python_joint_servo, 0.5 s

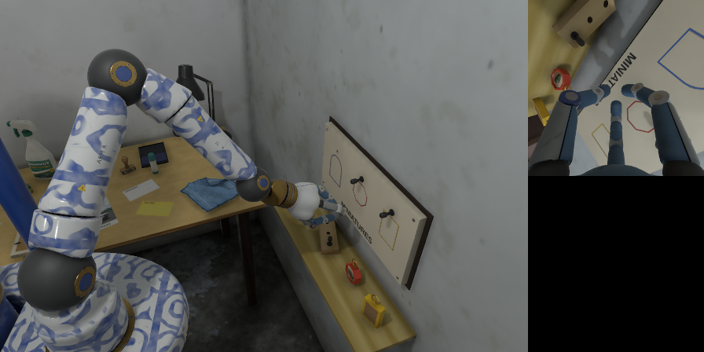R joints -71 42 -45 122 -10 -25 36, 572 276 165, 76 25 -60, 54 28 80, 20, tips 0 -18 147, 16 9 147, -15 9 147. Torso joints 509. Base. Camera 395 -403 820, 1 79 -62, 100 -5 -4
arm.servo_j([-1.236, 0.733, -0.778, 2.123, -0.183, -0.437, 0.623])
arm.gripper.move(0.020)
arm.move_thumb(0.000, -0.018, 0.147)
arm.move_index(0.016, 0.009, 0.147)
arm.move_middle(-0.015, 0.009, 0.147)
torso.move(0.509)
base.move(0.000, 0.000, 0.000)

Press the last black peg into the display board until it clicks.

arm.servo_j([-0.626, 0.640, -0.086, 1.859, -0.577, 0.132, 0.656])
